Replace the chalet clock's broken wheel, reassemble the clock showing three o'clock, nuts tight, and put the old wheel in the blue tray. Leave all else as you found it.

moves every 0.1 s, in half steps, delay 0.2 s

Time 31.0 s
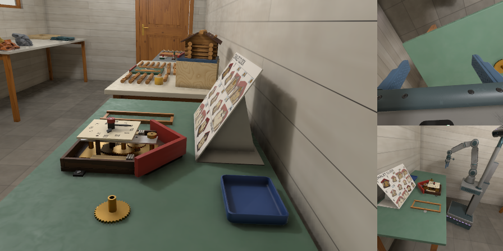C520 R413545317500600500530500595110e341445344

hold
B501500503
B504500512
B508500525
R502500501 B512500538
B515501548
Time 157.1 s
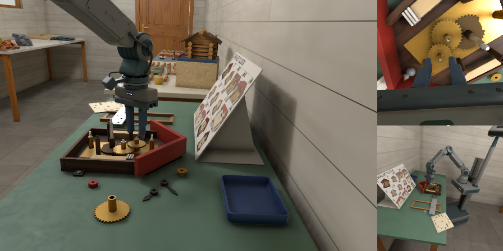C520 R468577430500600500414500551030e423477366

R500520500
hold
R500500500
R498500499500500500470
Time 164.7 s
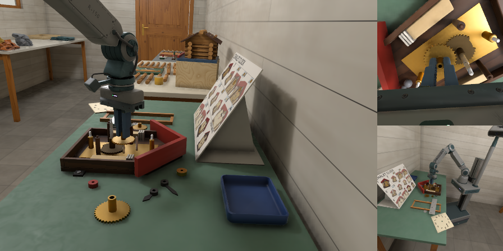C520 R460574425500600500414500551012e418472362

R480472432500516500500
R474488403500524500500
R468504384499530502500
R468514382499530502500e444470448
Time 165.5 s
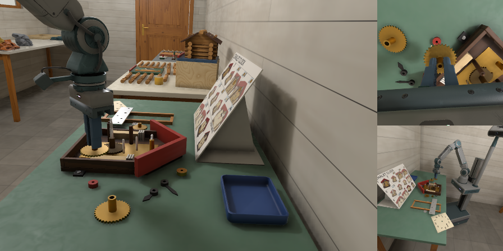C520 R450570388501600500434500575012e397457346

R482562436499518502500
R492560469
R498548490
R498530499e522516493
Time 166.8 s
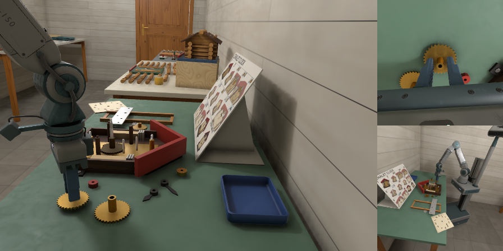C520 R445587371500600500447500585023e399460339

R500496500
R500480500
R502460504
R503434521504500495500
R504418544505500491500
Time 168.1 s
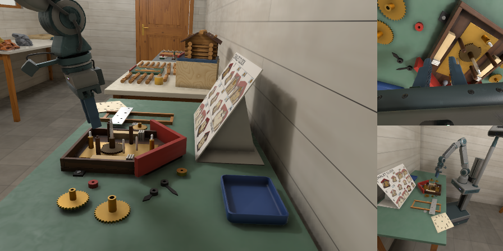C520 R449559406519598512447500585030e384449354

R508526579505500491500e533514547
R504544541e534518537
R501558514501500498500e533518529
R500562503e532518528
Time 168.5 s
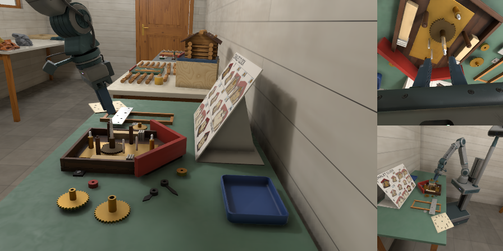C520 R451559427528595517447500585030e390451365

R500552500e524516524
R500536500e517512517
R498518499
hold
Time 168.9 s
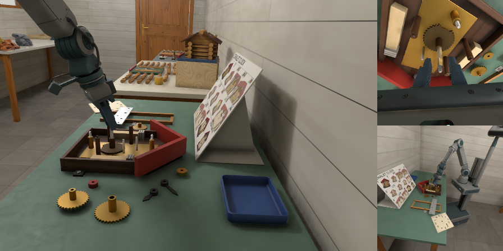C520 R451573431529594518447500585030e397455371

hold
hold
R501514498
R501528498
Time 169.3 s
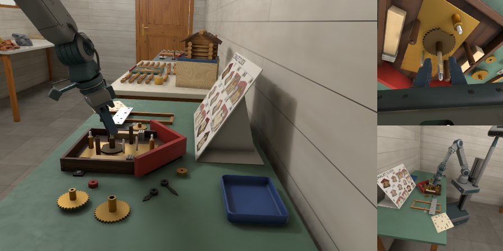C520 R451575431529594518447500585030e398455373

R500536500
R500532500
R500518500
R500506500
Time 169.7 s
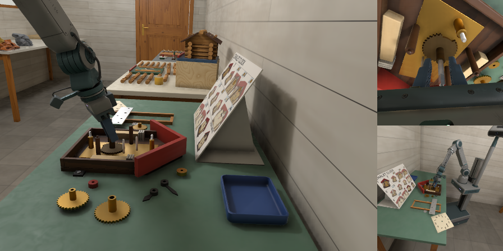C520 R451581430529594518447500585030e400457376

hold
hold
R500500500500500500470
hold
hold
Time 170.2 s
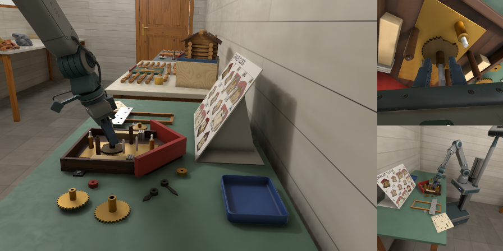C520 R451582430529594518447500585030e401458377

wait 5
R501500498
hold
hold
R501482498
R501462498
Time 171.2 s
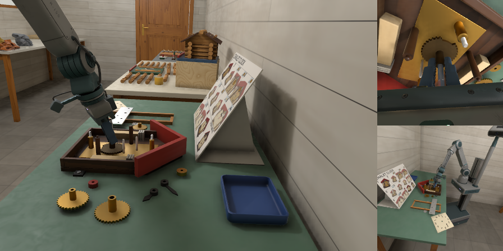C520 R451582431529594518447500585015e401458378

R501442498
R501432498
R501428498
R501428498
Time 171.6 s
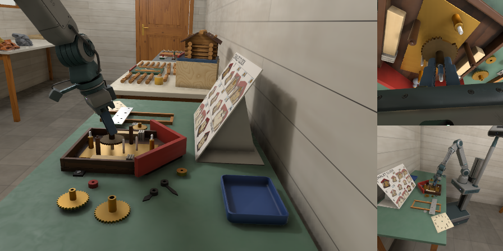C520 R451574431529594518447500585015e398456373

R501432498
R507438495e473484476
R527452484500502500500e491494474
R552470471500506500500e512506474
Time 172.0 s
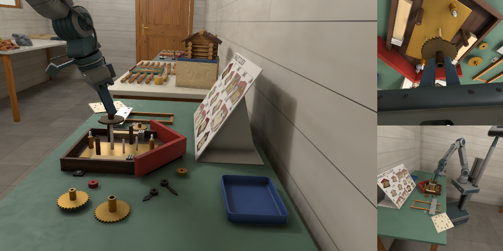C520 R451559430529594518447500585015e391451367

R578490457500510500500
R596502446500514500500
R604510439500516500500
R606514436500518500500
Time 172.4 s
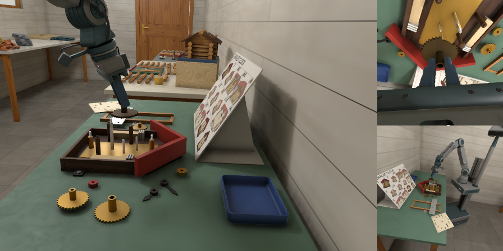C520 R464554423529594516452500587015e393452361

R605516438500518500500
R605518438500518500500e557548478
R605518438500518497500e558552479
R604520437500516497500e556554485
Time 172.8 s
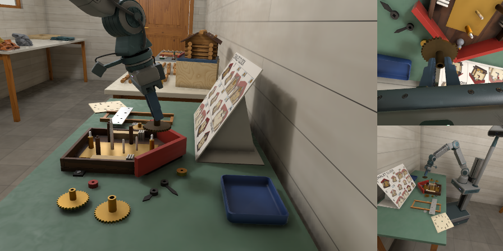C520 R487557409530595512463500593015e405460357

R604522439501516498500e556558491
R604524439501518498500e556564493
R604526439498518499500e556570496
R600528441498516499500
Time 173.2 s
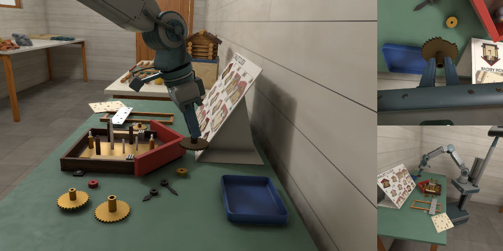C520 R510562396532594509475500597015e417472353

R596532446500514497500
R587536449500512497500
R562536466
R533532484
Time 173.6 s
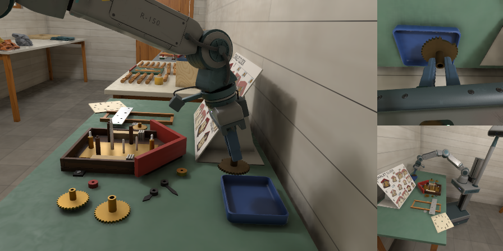C520 R531569383533594504487500599015e430489353

R512514495
R503502500
hold
hold
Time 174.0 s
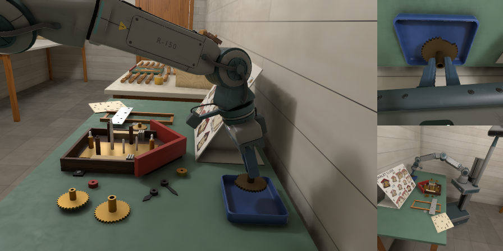C520 R537575379533594503488501599015e435500354

hold
hold
R499496502
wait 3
R505510497
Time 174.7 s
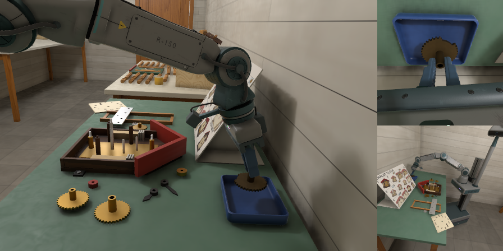C520 R537574380534594504488500599015e435500354

R509524492
R511536491
R507538492
R503534497
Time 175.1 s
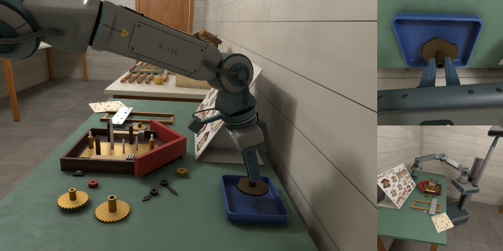C520 R539578379533594504488500599015e436502355

R500530497
R498518499
hold
hold
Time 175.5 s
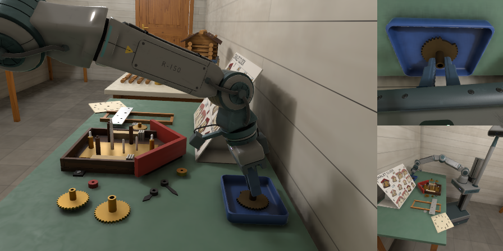C520 R540585378534594504488500599015e438506355

R500500500
R500498500500500500515
hold
hold
hold
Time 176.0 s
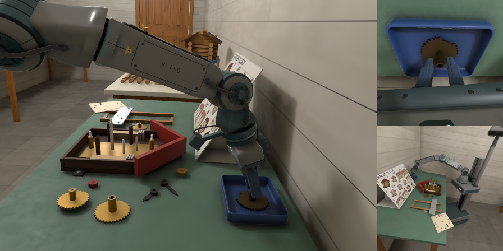C520 R539585378534594504488501599023e438506355

R500496500
R500480500
R497464500
R483454498500502503500
R463454494e479450476
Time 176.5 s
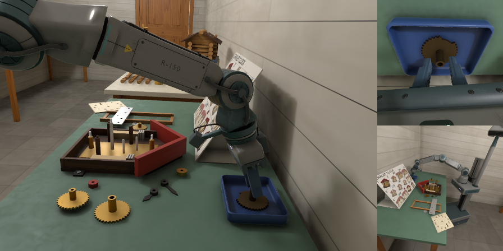C520 R539583378534594504488500599030e437505355

R430462489501502508500e462430464
R397474484500504516500e451418462
R380484482500506518500e444416467
R374492480501508520500e443422471
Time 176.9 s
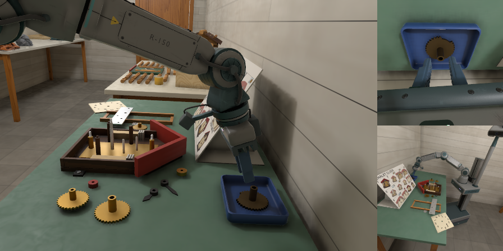C520 R534575377532595503489500599030e432494350

R372498479500508521500e442432475
R371500480500506521500e443440480
R373502481500506521500e444444482
R374506480498506520500e447450485
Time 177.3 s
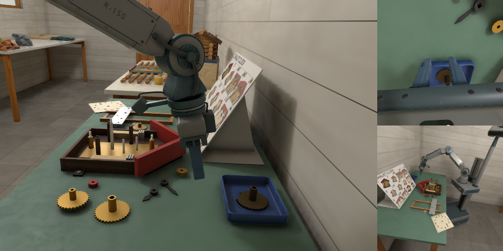C520 R508572373520598502494499600030e419477344

R378514481497506519500
R390522483498504517500
R424528489501502511500
R458530493500502506500
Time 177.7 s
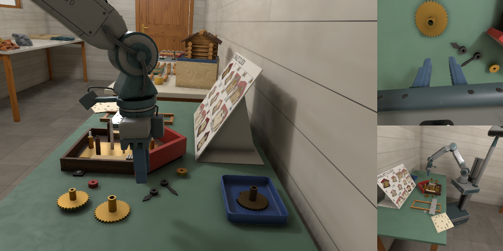C520 R481573368507600500499500600030e407466341

R483520498
hold
hold
hold
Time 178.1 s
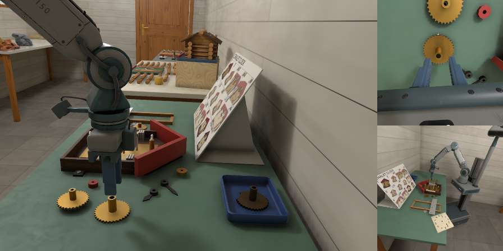C520 R467579366500600500501500600030e404464340

hold
R500500500
hold
R501502498
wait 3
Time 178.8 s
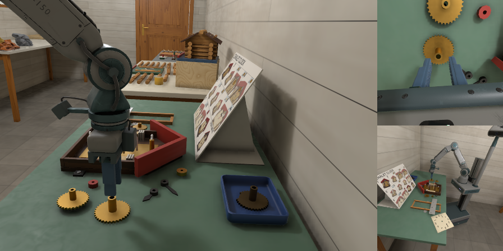C520 R467579366500600500501500600030e405464340

R497514497
R494530495
R495536496
R497534497
R500520500
